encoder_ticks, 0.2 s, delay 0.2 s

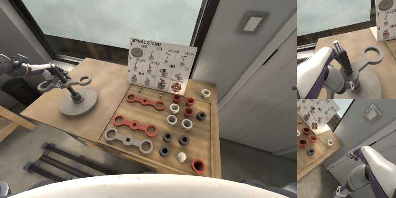R joints -48 68 96 130 95 -99 19, 304 -450 349, 0 0 -100, 100 0 0, 96, tips 15 -12 123, 21 106 124, 4 106 125, -13 107 122, -28 104 102. L joints 50 78 -48 87 104 -54 3, 560 441 181, -3 -40 -91, -100 7 0, 48, tips 15 -14 124, 24 -77 125, 6 -77 125, -10 -43 56, -22 -42 51. Torso joints 689. Base. Head 0 52. Camera 125 0 593, 62 0 -79, 0 -100 0
1502,2822,3140,3532,3135,918,2262,96,15,-12,123,21,106,124,4,106,125,-13,107,122,-28,104,102,2614,2938,1503,3043,3233,1430,2085,48,15,-14,124,24,-77,125,6,-77,125,-10,-43,56,-22,-42,51,689,0,0,2048,2048,2640

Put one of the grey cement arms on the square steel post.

1503,2823,3141,3530,3136,917,2261,96,15,-12,123,21,106,124,4,106,125,-13,107,122,-28,104,102,2560,2920,1452,3017,3259,1526,2025,33,18,-49,115,22,-57,121,6,-60,120,-10,-44,56,-21,-41,52,688,0,0,2048,2048,2640
